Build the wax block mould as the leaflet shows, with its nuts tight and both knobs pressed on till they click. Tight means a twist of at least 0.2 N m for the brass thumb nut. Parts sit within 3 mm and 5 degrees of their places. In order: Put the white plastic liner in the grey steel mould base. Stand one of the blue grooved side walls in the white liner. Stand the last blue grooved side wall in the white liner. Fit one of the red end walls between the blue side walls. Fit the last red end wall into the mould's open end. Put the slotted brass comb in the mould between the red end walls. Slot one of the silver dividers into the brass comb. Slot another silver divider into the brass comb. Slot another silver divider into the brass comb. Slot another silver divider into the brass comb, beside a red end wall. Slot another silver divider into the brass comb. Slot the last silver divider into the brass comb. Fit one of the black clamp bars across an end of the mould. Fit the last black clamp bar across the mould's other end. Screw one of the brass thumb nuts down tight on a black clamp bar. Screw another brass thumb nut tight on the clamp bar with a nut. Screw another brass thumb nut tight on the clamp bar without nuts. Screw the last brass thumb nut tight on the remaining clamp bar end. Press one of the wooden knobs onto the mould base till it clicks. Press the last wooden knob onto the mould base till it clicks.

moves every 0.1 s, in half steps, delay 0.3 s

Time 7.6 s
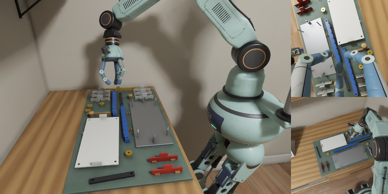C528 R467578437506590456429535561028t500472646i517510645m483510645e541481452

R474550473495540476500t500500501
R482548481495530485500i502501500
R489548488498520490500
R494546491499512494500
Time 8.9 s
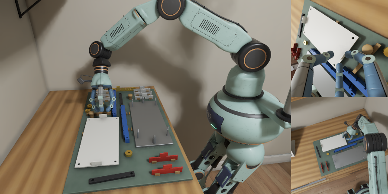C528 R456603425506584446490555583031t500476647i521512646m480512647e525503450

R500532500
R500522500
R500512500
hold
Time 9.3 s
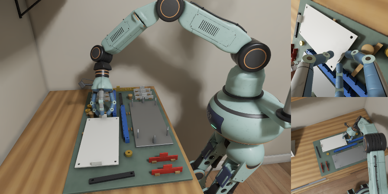C528 R457608425505584446490555583031t500476647i521512646m480512647e523505450

hold
Rt500505500i496498500m505498500
hold
Rt500505500i496498500m505497500
Rt500505500i496498500m505497500
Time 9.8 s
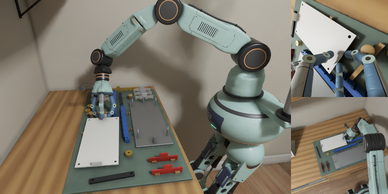C528 R456611425505584446490555583031t500476647i521512646m480511647e523507450

Rt500505500i496498500m505497500
Rt500505500i496498500m505497499
Rt500505500i496497500m506496499
Rt500501500i496497500m506496499
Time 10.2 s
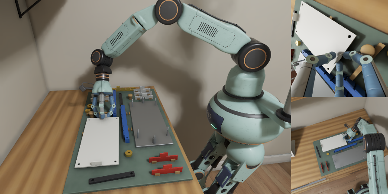C528 R457611425505584446490555583018t500483647i516509647m486509647e523507450

Ri495497499
Ri495496499m506495499
Rt500500499i495496499m506495499
Ri495496499
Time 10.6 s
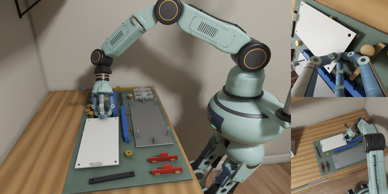C528 R456611425505584446490554583011t500486647i513508647m489507648e523507450

Ri494496499
Rt500506497i494496496m508494495
Rt500516493i484490488m518488487
Rt500523487i475485478m528483476
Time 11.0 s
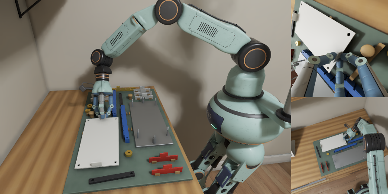C528 R456611425505584446490554583007t500484647i509506647m493505648e523507450

Rt500524486i473484477m529482474
Rt500523486
hold
hold
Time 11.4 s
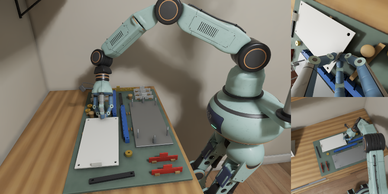C528 R456611425505584446490554583002t500487646i506505646m496504647e523507450

R500496500
R500486500
R500474502
R505460503
R509448506
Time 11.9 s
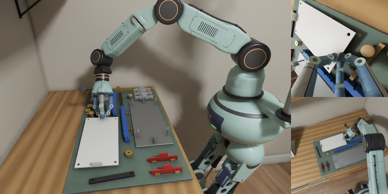C528 R456611425505584446490554584001t500487646i506505646m496504647e523506450

R520448516496500501500
R532456526494500499500
R546470538494498499500
R559484549494498499500
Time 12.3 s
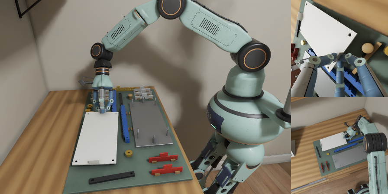C528 R457603425505585447490553584002t500487646i506505646m496505647e526501450

R567494552493498497500
R567498552
R565498552495496497500
R566498554494496499500
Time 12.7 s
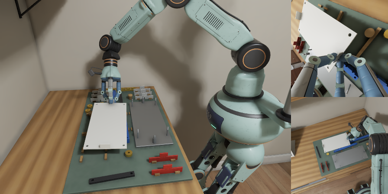C528 R469597435505583444489556582002t500487646i506505646m496505647e533490456

R566498554494498499500
R567498552493498497500
R562500547
R556502544495498497500
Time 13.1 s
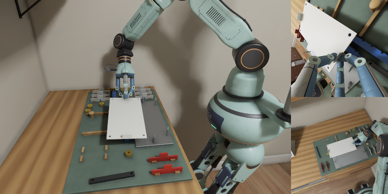C528 R482597445506582443488557581002t500487646i506505646m496505647e538486460

R544508536
R532512526496498499500
R517512513
R505510505
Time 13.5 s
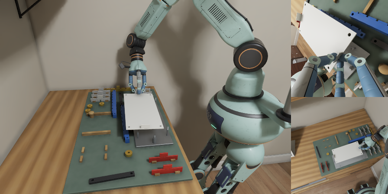C528 R496597455508580441488559580002t500487646i506505646m496505647e543482467

R500506502
R500502500
R500498500496500499500
R500498500
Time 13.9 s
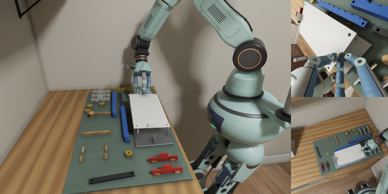C528 R500599459508580441488560579002t500487646i506505646m496505647e544482469

hold
hold
R502502502496500499500
R504508501495498497500
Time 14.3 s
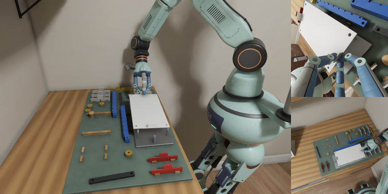C528 R500600459509580440488561579002t500487646i506505646m496505647e543483470

R505510503495498497500
R503508504495498497500
R502508502
R500508500
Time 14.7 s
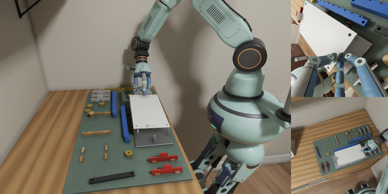C528 R501601459510579440488561578002t500487646i506505646m496505647e543484470

R500506500
R500508502
R500510502
R500510500
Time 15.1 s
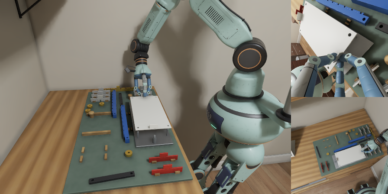C528 R501603459511578439488562577002t500487646i506505646m496505647e541486471

R500510500
R500510500
R500510500
R500508500
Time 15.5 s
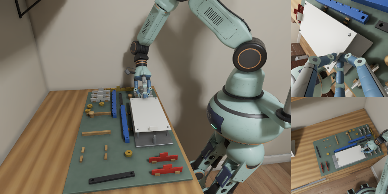C528 R501606460511578439488562577002t500487646i506505646m496505647e540488472

R500508500
R500510500500500500500
R502510500504500501500
R502510500506500501500
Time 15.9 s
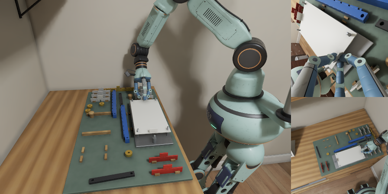C528 R501608460511578439488562577002t500487646i506505646m496505647e539489472

R502508500504500501500
hold
hold
R500500502502500500500
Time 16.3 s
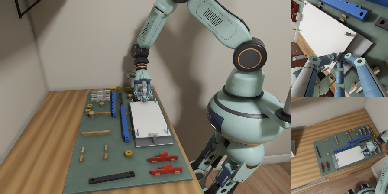C528 R501610459511581442488559580002t500487646i506505646m496505647e539489471

Rt500518490i480487484m521486482
Rt500507497i495496495m505495494
Rt500498500i507503500m491503499
R500498502t500496501i508504501m490504501
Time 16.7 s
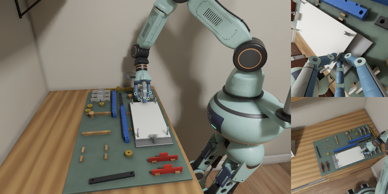C528 R501611459510583445487556582001t500487646i506504646m496504647e539488470

Rm491503501
Rt500498500i506502501m494502501
Ri504501500
Rt500500499i501500500m499500500
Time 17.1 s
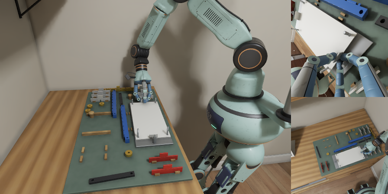C528 R501611459511582444487557581013t500483647i512508646m489508646e539488470

Rt500501500
R500498500
R500482500
R500466498t500495500i504502500m496502500
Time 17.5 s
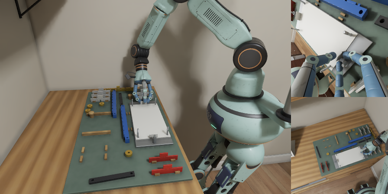C528 R501611460511582444487557581019t500483646i516509647m485509647e539488471

R493458487504490507500t500484500i513508500m487508500
R484458473508476519500
R474468452514454530500i509505500
R464484434520436539500
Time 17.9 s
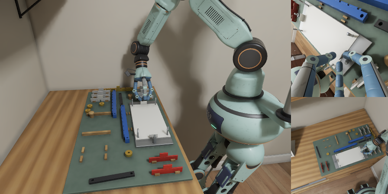C528 R501606459510582444486557581023t500480647i517510647m483510647e541486470

R456494423525426542500
R453496418527418542500
R453498416529412535500
R453500416531410531500
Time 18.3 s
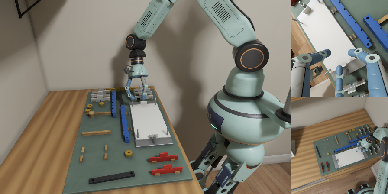C528 R493600446507592462437534570049t500467647i528516647m472516647e544478455

R455504419529416523500
R459508427528422517500
R468522443523438512500
R478534462516458507500
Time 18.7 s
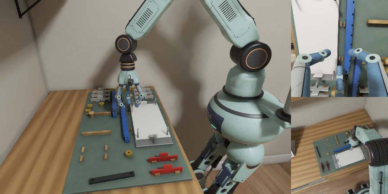C528 R482600428503599488402505517049t500467647i528516647m472517647e543478439

R488532482507480503500
R497522495502494502500
R500510500
hold
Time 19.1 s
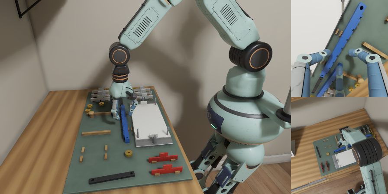C528 R477606419499600500401499484049t500467647i528516647m472517647e540482431

hold
hold
R500512502
R498524500498500498500
R498526500
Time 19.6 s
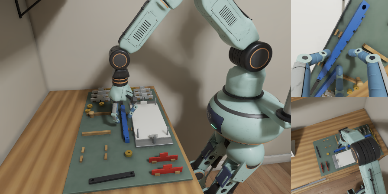C528 R477608419499600501401499483049t500467647i528516647m472517647e539484430

R498524500
R500518500
R500508500
R500502500
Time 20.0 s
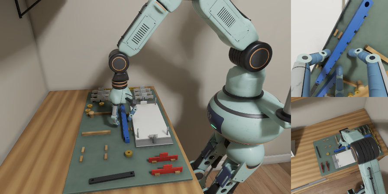C528 R477612419499600500401499483049t500467647i528516647m472517647e536486430

hold
Rt500505500i495498500m504497500
hold
Rt500505500i495497500m504497500
Rt500500499i496497500m504497500
